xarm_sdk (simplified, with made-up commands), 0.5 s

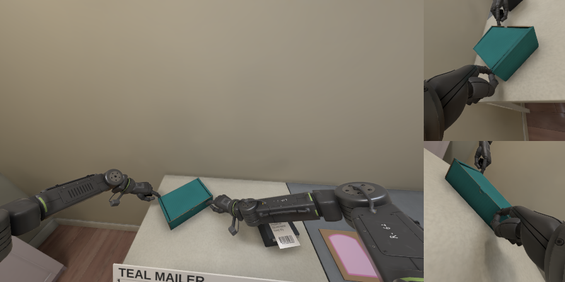R 499 -66 831, 21 20 -96, 71 64 29, 0, tips 27 66 79, 24 90 103, 5 34 54, -8 32 49, -18 32 46. L 566 249 852, 0 1 -100, -35 94 1, 0, tips 27 -65 79, 24 -93 102, 4 -34 53, -8 -31 49, -18 -32 46. Base. Camera 143 -8 1452, 83 -8 -56, -10 -100 0
right.set_servo_cartesian([499.4, -65.9, 830.5, 163.1, -0.1, 132.2])
right.set_gripper_position(0)
right.move_thumb(27.2, 66.0, 79.0)
right.move_index(23.9, 89.8, 103.2)
right.move_middle(4.7, 34.1, 53.6)
right.move_ring(-8.1, 31.8, 49.5)
right.move_little(-18.4, 31.7, 46.1)
left.set_servo_cartesian([565.8, 249.3, 852.3, 179.3, 0.1, -159.7])
left.set_gripper_position(0)
left.move_thumb(27.1, -65.2, 79.1)
left.move_index(23.8, -92.8, 101.6)
left.move_middle(4.1, -33.7, 53.3)
left.move_ring(-8.3, -31.4, 49.2)
left.move_little(-18.4, -31.8, 45.6)
base.move(0.0, 0.0, 0.0)

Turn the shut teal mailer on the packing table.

right.set_servo_cartesian([544.3, -46.7, 830.0, 162.3, 0.2, 128.8])
right.move_thumb(27.2, 66.1, 78.9)
right.move_index(23.8, 94.5, 100.8)
right.move_middle(4.7, 34.1, 53.5)
right.move_ring(-8.1, 31.7, 49.7)
right.move_little(-18.2, 31.7, 46.1)
left.set_servo_cartesian([533.0, 268.5, 850.7, 181.2, 0.0, -155.4])
left.move_thumb(27.0, -65.2, 79.1)
left.move_index(25.0, -92.5, 101.7)
left.move_middle(4.1, -33.7, 53.2)
left.move_ring(-8.4, -31.5, 49.9)
left.move_little(-18.2, -31.8, 45.5)
